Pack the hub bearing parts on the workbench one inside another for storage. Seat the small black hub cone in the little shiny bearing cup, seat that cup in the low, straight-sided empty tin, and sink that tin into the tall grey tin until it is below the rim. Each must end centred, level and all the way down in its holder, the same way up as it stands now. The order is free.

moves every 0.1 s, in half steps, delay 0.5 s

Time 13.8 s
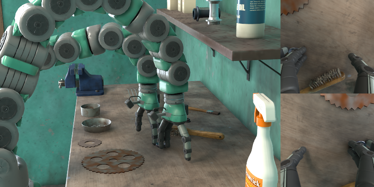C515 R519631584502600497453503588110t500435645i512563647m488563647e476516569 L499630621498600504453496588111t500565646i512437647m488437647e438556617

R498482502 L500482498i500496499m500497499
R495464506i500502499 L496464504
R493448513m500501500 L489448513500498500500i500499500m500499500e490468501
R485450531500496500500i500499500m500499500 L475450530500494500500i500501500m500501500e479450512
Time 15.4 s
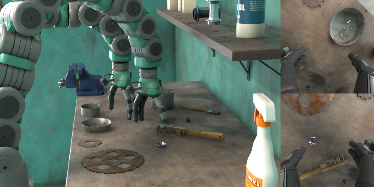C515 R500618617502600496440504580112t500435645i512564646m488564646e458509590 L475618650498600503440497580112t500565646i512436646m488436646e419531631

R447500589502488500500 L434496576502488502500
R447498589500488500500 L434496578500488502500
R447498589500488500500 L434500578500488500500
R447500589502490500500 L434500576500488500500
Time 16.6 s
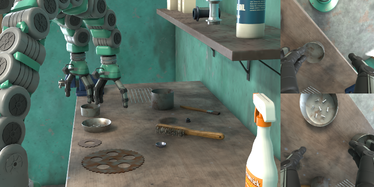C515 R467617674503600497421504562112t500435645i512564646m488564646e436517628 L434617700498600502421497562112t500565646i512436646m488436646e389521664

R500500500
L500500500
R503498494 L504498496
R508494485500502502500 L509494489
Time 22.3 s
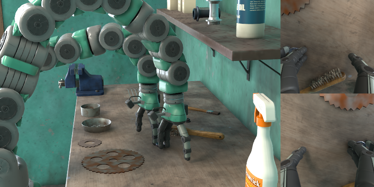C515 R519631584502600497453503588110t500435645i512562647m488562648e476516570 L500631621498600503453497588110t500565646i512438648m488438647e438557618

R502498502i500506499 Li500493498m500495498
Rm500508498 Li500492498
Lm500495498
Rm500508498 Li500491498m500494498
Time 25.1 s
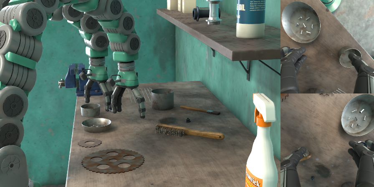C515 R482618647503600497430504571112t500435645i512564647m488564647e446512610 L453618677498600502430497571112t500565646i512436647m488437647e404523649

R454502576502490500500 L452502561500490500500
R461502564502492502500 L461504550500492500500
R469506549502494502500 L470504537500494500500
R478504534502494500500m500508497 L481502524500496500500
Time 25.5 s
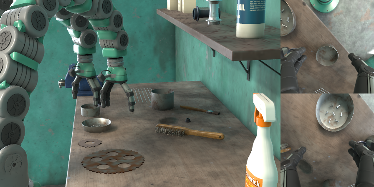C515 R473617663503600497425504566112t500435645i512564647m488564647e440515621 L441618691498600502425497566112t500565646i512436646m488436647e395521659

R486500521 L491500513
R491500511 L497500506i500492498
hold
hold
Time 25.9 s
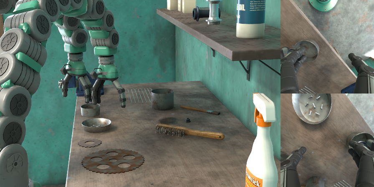C515 R464619679503600497420504560112t500435645i512564647m488565647e435519632 L430619705497600502420497560113t500565646i512435646m488436647e387521668

R496506502m500507498 L504506500i500493498
R496514502 L504514500
R498526502 L502526500
R498534502 L500536500i500493498
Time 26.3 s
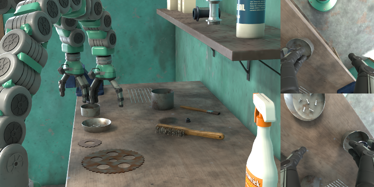C515 R462619683503600497419504559112t500435645i512564647m488565646e434521635 L427619707497600502419496559113t500565646i512435646m488436647e385522670

R498536502 L500538498
R500532502 L500534498i500494498
R500522502m500506499 L500526500
R498514502m500505499 L500516500i500495498
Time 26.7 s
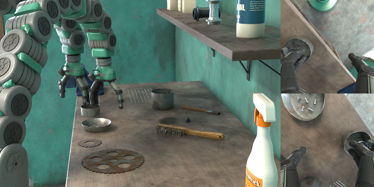C515 R462621683503600497419504559112t500435645i512564647m488565646e434522635 L427621708497600502419496559113t500565646i512435647m488436647e386522670

R500508500i500504499 L498508500m500496499
R502504498m500504499 L496502502i500496499
Ri500503499m500503499 Li500497499m500498499
R500500502i500501500 L500500500i500499500m500499500
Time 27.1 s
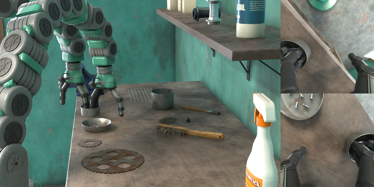C515 R462629682503600497419504559114t500435645i512566646m488566646e435525637 L427629708497600502419496559114t500565646i512434646m488434646e387526672

Ri500499500m500501500 Lm500501500
Rm500499500 Li500501500
Ri500499500 Lm500501500
Ri500498500m500499500 Li500501501m500502501
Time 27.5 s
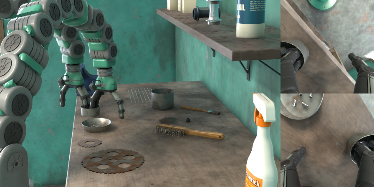C515 R462630682503600498419504559116t500435645i512568646m488568646e435526637 L427630708497600502419497559116t500565646i512432645m488432646e387527673

Ri500498501m500498501 Li500502501m500502501
R500498500i500498501m500498501 L500498500
R500492500 L500494498i500502500
R500486500 L502488498m500501500
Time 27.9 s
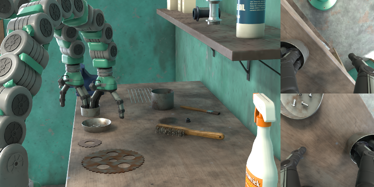C515 R462630682503600498419504559115t500435645i512567646m488567646e435526637 L427630708497600502419497559115t500565646i512433646m488434646e387527673

R498480502m500499500 L504480498i500501500
R496476504 L504474496
R496474504 L502474498
R500472502 L502474500
R506462501502502500500 L506462501502500498500
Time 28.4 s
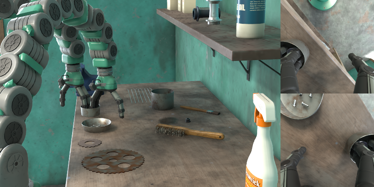C515 R462629683503600498419504559113t500435645i512565647m488565647e435526637 L427630708497600502419497559113t500565646i512435646m488435647e387527672

R517458496502504498500t500504500i500496500m500497500 L516456500502502496500t500501500i500499500m500498500
R533472489504508496500t500509500i500491500m500491500 L536466500503506494500
R552490483507512495500t500511500i500488500m500489500e514494479 L558480502505510488500m500499500
R573500477511518491500t500509500i500488500m500489500 L578488502510514485500
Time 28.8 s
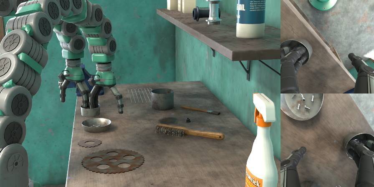C515 R462625683503600497419504559112t500435645i512564647m488564647e434523636 L427625708497600502419497559112t500565646i512436646m488436647e386524671

R589504475513520489500t500506500i500488500m500488500 L591492499512516481500
R595506473515522489500t500505500i500488500m500488500 L599492500512518481500
R595508471515522489500t500505500i500488500m500488500 L600490502512518479500
R595508471515522489500t500507500i500488500m500488500 L602490502514516479500
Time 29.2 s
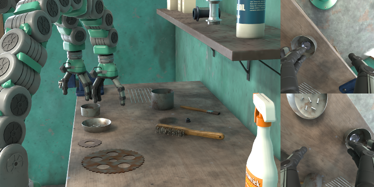C515 R466617682505600500421504561104t500439645i512560647m488561647e435519632 L432616707500600503420498560114t500566646i512435646m488435647e387521669

R591508473515522489500t500508500i500490500m500489500 L595492500514516481500
R579506476513520491500t500509500i500495500m500495500 L583496498514514483500
R562504484511514493500t500509500i500496500m500496500 L566496503512510485500
R543504488509510495500t500507500i500499500m500499500 L546496501507508489500
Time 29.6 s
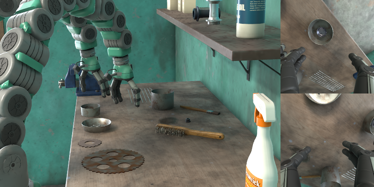C515 R484617677512599508431503572080t500448645i512546647m488546647e442519626 L451614708513599510428503569114t500566646i512435646m488435647e394524666

R533504489506508497500t500509499i500491498m500490498 L534498499507506491500
R539506488508508497500t500502500i500499500m500499500 L540498500507506491500
R552508485511512495500t500503500i500498500m500498500 L554498501509510489500
R568510479513516495500i500503501m500503501 L572500503513512487500
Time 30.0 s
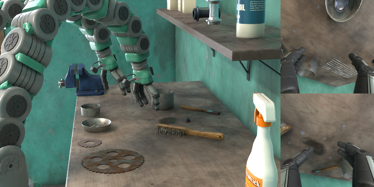C515 R504619671520597516444498583060t500457645i512534647m488534647e452520620 L472612708527595516437504578114t500566646i512435646m488435647e402528664

R579512476515518493500 L582502502516512485500
R575512477515516493500 L578500500514512485500
R558508482513512495500m500501500 L562498500511510487500
R541504488508510497500 L544500498509506491500
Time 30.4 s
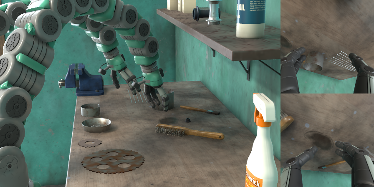C515 R513620668524595520450495586045t500466645i512529646m488528646e458521616 L482612708534592520442505581114t500566646i512435646m488435647e405531662

R523502492506506499500 L526500499507504495500
R510502497
hold
hold
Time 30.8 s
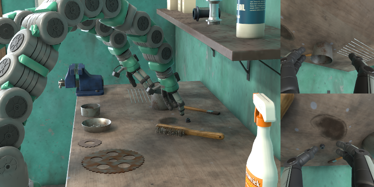C515 R529622664530592526460487591047t500467645i512531647m488531647e467524611 L498611708545586524450502586114t500566646i512435646m488435647e413538661

hold
R502504502t500504500i500496500m500496500 L508504503t500496500i500505500m500504500
R503508506t500509500i500490500m500490500 L515512508t500497501i500503501m500502501
R509516511t500501500i500498500m500498500 L527522515t500493501i500505501m500505501
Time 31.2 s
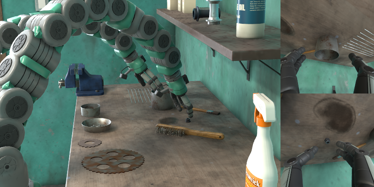C515 R535623662533590529465483592047t500467645i512531647m488531647e472526608 L505611708549583527453500588114t500566646i512435646m488435647e416541660

R513522513t500505499i500495499m500495499 L534530520t500498500i500502500m500503500
R511526511t500503500i500496500m500496500 L536534520t500499500i500503500
R507524509i500495500m500495500 L532528517t500502499i500500499m500499499e533564509
R506518505t500504501m500496500 L525520513t500499500i500501500m500501500
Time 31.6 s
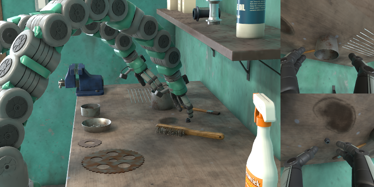C515 R535623662533590529464483592046t500468645i512531647m488531647e472526609 L505611709549583527453500588113t500565646i512436646m488436647e416542660

R504510502500500498500t500501500m500498500 L515510508t500494501i500505501m500505501
R502504502t500506499i500495499m500495499 L506510505t500500499i500499500m500501500
Rt500501500i500499500m500499500 Lm500499499
Rt500505499i500497499m500497499 Lt500503499
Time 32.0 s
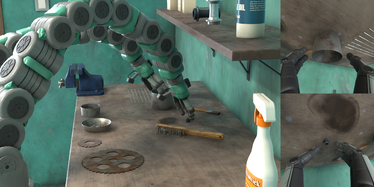C515 R538628665533590529464484592033t500474645i512524646m488524646e474530611 L512617712549583527453500588104t500561646i512440647m488440647e422553663

Rt500501500i500498500m500498500 Lt500498500i500502500m500502500
Rt500503500i500496500m500496500 Lt500492500i500508500m500508500
Rt500503501 Lt500490500i500506500m500506500
Ri500496501m500496501 Lt500496500i500501500m500502500
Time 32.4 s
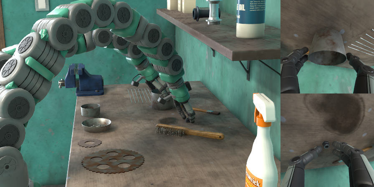C515 R538630665533590529464484592025t500478645i512520647m488520646e475532612 L516620714549583527453500588099t500558646i512443647m488442647e426561664

Rt500504500i500496500m500496500 Lt500503500i500501500m500502500
Rt500505500i500495500m500495500 Lt500501500i500505500m500505500
Rt500505500i500496500m500496500 Lt500498500i500504500
Rt500501500i500499500m500499500 Lt500495500i500505500m500504500
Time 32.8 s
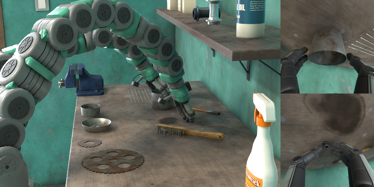C515 R538631665533590529464484592019t500481645i512517646m488517646e475532612 L516620714549583527453500588098t500558645i512443647m488443647e426561664

Rt500504498i500495498m500497499 Lt500498500i500501500m500502500
Rt500508496i500492496m500495497 Lt500494500i500504500m500505500
Rt500509496i500491496m500494497 Lt500490500i500508500m500509500
Rt500509496i500490496m500494498 Lt500488500i500509500m500510500
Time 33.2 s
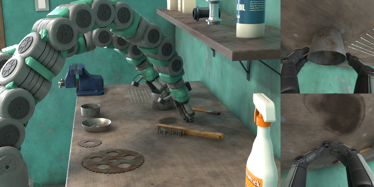C515 R538631665533590529464484592010t500485645i512513647m488512647e475532612 L516620714549583527453500588091t500556645i512447647m488448646e426561664

Rt500508497i500489496 Lt500487500i500511500m500511500
hold
hold
R500488500i500488496 L500488500
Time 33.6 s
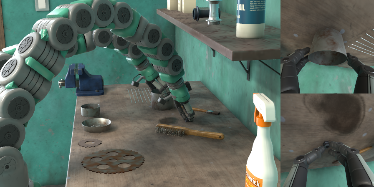C515 R538631665533590529464484592006t500487645i512513647m488509646e475532612 L516620714549583527453500588088t500554645i512449647m488450646e426561664

R498476498 L498478500
R486472497 L490472497
R473474493 L479470492
R455484487500498502500 L463480486
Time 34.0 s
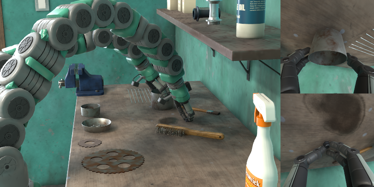C515 R538631665533590529464484592002t500489644i512513647m488503644e475532612 L516620714549583527453500588086t500553645i512450647m488451646e426561664

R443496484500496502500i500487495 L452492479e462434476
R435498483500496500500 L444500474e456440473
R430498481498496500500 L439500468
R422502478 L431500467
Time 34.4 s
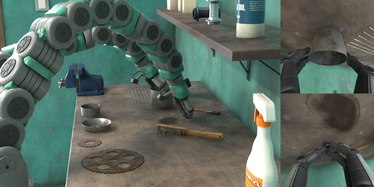C515 R537626665534590529464484592002t500489644i512513647m488503644e473529611 L515616714549583527453500588085t500553645i512450647m488451646e425558664

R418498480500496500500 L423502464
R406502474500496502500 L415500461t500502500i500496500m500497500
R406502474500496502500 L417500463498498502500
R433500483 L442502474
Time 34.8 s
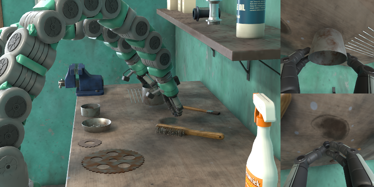C515 R526624662533589530462483591002t500489644i512513647m488503644e465523608 L505614710550582527453500588085t500553645i512450647m488451646e417544660

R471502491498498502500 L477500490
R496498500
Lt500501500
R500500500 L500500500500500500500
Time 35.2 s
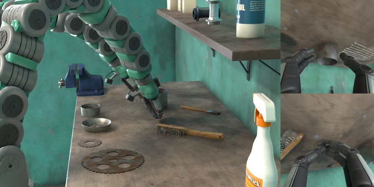C515 R507624657532590531460484590002t500489644i512513647m488503644e451518605 L488614702550582527453500588067t500543645i512458647m488459646e402530657

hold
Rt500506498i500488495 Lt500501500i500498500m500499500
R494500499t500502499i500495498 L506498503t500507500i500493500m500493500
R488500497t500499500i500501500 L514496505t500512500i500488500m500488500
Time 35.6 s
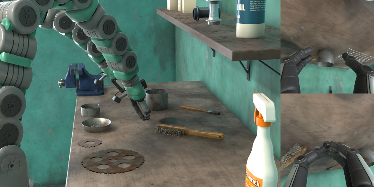C515 R498625655532590531459484590002t500489644i512513647m488503644e445516603 L481614699549583527452500588078t500548645i512453647m488453646e397526655

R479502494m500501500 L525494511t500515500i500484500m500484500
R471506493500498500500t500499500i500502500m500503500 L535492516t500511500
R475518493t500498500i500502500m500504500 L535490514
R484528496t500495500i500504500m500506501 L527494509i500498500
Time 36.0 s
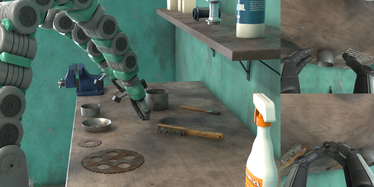C515 R498625655531590531459484590002t500489644i512513647m488503644e445516603 L481614699549583527452500588079t500549645i512452647m488452646e396526655

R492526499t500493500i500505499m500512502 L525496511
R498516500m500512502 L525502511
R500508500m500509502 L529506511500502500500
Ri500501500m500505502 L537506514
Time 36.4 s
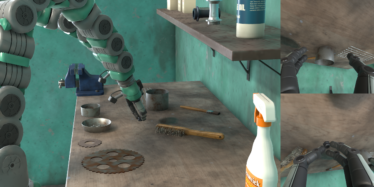C515 R493625654531590531458484589005t500487645i512515648m488504643e442515602 L486613701549583527452500588110t500564646i512437647m488437647e400528656

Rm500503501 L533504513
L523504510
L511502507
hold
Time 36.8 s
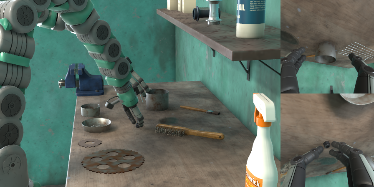C515 R491630653531590531458484589019t500480645i512519647m488514645e442518604 L492612703549583527452500588114t500566645i512435647m488435647e405532657

L500500500
hold
Rt500497501i500502500m500502500 Lt500497500i500501500m500502500
R500492500t500494501i500505500m500505500 L506504503t500495500i500504500m500505500
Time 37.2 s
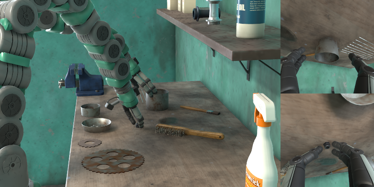C515 R491630653531590531458484589023t500479645i512520647m488519647e442518604 L498613706549583526453500588114t500566645i512435647m488435647e411537658

R500480500m500505500 L513510507
R502468500495496506500t500497500i500503500 L525520513t500499500i500499500m500501500
R502462500487490513500 L536528520t500494501i500505501m500505501
R504468502482486516500 L540532522t500499500i500502500m500501500
R506480503480484520500 L536530520t500495501i500505501m500506501
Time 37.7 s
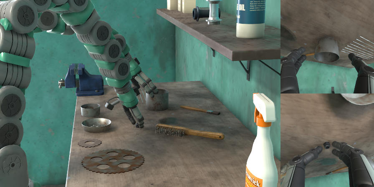C515 R491630653531590531458484589024t500479645i512521647m488520647e442518604 L499613706549583526453500588113t500565645i512435647m488436647e411538658

R504490500477482524500 L527522515t500502499i500499499m500499499
R504494500479480526500 L517514510i500500499m500500499
R504500500479480524500 L508506505t500496499i500505499m500505499
R504502500482482522500 Lt500489500i500511500m500511500
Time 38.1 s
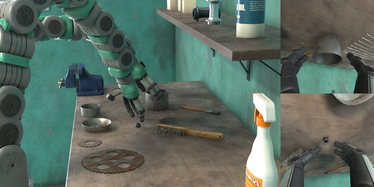C515 R491623653524593527454487588034t500474646i512525647m488525647e443514602 L505619709549583526453500588102t500559646i512439647m488441647e416545660

R504500500488490515500 Lt500488500i500512500m500512500
Lt500491500i500505500m500506500
Lt500502500i500501500m500503500
Lt500492501i500508500m500510500
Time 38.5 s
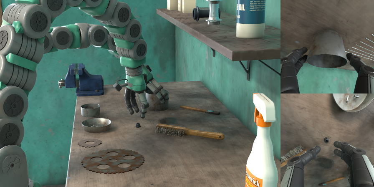C515 R492621653504599514444491582034t500474646i512525647m488525647e454514604 L510622712549583526453500588101t500560645i512441647m488442646e422554662

L502500500t500483500i500515500m500516500
L502494500t500477500i500517500m500518500
L500484500t500476499i500519499m500521499
L494474497t500474498
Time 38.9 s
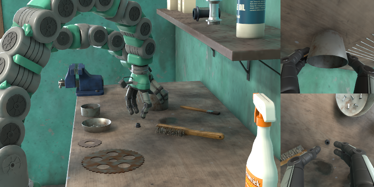C515 R492621653495600507440492579034t500474646i512525647m488525647e461517608 L510622712549583526453500588087t500553645i512448646m488449646e422555662

L485470492
L467476485t500475498
L448486477
L431496469
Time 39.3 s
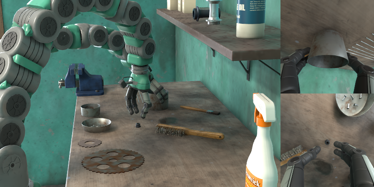C515 R492621653495600507440492579034t500474646i512525647m488525647e461517608 L511622712549583526453500588085t500553646i512451647m488451646e423555662

L423496464
L419498462
L417502461
L425504466e441462490
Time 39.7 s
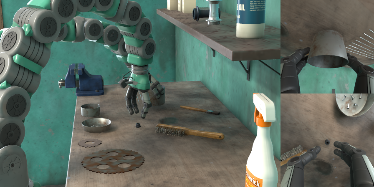C515 R492621653495600507440491579034t500474646i512525647m488525647e461517608 L505616710550583527452500588085t500553646i512451647m488451646e419547661

L439504472
L458516482
L477522492500498502500
L488528495
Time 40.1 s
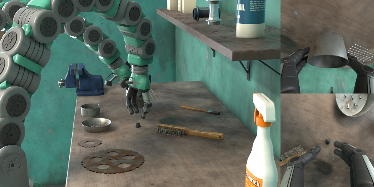C515 R492621653495600507440491579034t500474646i512525647m488525647e461517608 L488616702550582527453500588085t500553646i512450647m488451646e404533658

L496524500t500478499i500517499m500519499
L502512502t500490500i500508500m500509500
L502502500t500501500i500499500m500499500
hold
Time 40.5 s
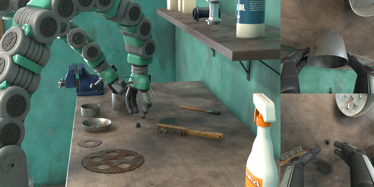C515 R492621653495600507440491579034t500474646i512525647m488525647e461517608 L476618697550582527452500588085t500553646i512451647m488451646e394526656

Lt500501500i500498500m500498500
Lt500501500i500498500m500498500
Lt500503500i500496500m500496500
Lt500506500i500494500m500493500
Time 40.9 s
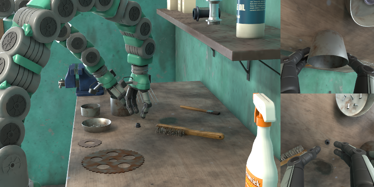C515 R492621653495600507440492579034t500474646i512525647m488525647e461517608 L475622696549583527452500588087t500554645i512450646m488451646e395528655

Lt500504500
hold
Lm500499500
Lt500499500
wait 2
